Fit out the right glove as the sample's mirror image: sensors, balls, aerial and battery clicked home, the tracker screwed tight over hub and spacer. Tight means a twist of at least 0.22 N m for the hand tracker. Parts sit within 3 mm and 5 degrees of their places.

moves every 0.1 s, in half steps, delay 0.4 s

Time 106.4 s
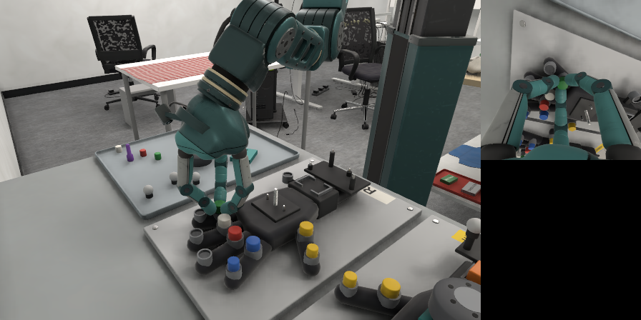C528 R489571346500600500590501543011t500489652i514508652m488507651e535522412

R506548506
R504546506
R502528502
R500510500
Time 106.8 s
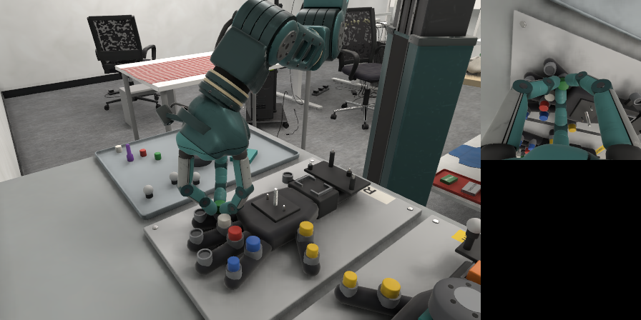C528 R489571346498600498590502543009t500490651i514508651m489506650e535522412

R500502500
R500498500
R500498500
hold
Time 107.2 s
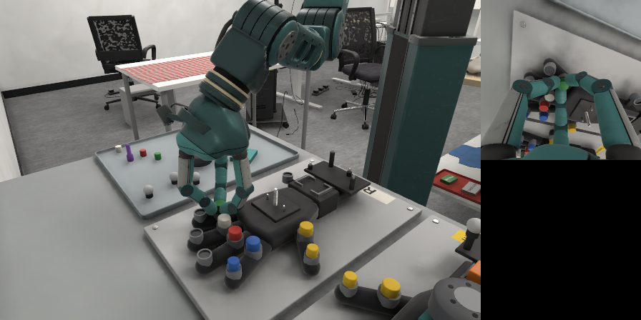C528 R489571346499600499590502543009t500490651i514508651m489506650e535522412

Rt500535472i456475456m540477460
Rt500531477i460477464m535480468
Rt500530479i462478467m534480470
R500498500
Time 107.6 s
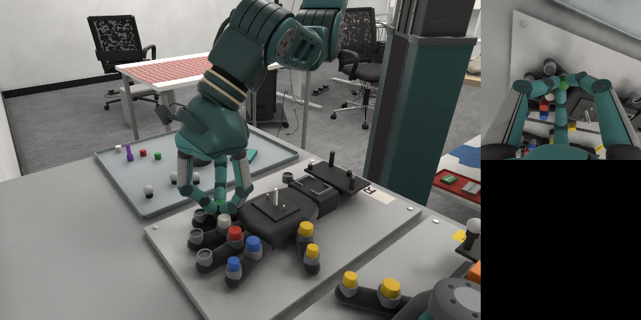C528 R489571346500600500590500543009t500490651i514508652m489506650e534523412

hold
R500498500
hold
hold
